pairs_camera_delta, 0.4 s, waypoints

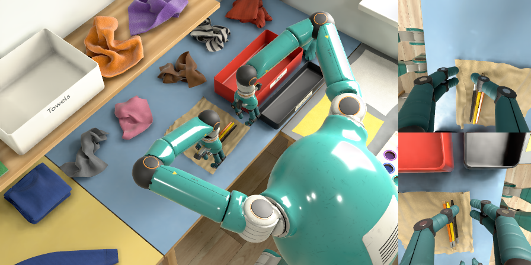R 170 -54 1906, 5 58 81, 78 49 -40, 19, tips 0 -19 145, 12 18 146, -12 17 146. L 40 95 1828, 4 57 82, -79 -48 37, 22, tips 0 20 146, 12 -19 146, -12 -19 146. Base. Camera 1614, -4 -57 -82

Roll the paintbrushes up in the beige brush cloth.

R: position x=+0 y=+7 z=+7 rotation rx=+0.2 ry=-0.6 rz=-0.2 grip=-1 thumb thumb_x=+0 thumb_y=-1 thumb_z=+0 index index_x=+0 index_y=+0 index_z=+0 middle middle_x=+0 middle_y=+0 middle_z=+0 | L: position x=+0 y=+2 z=+0 grip=+1 thumb thumb_x=+0 thumb_y=+0 thumb_z=+0 index index_x=+0 index_y=-1 index_z=+0 middle middle_x=+0 middle_y=-1 middle_z=+0
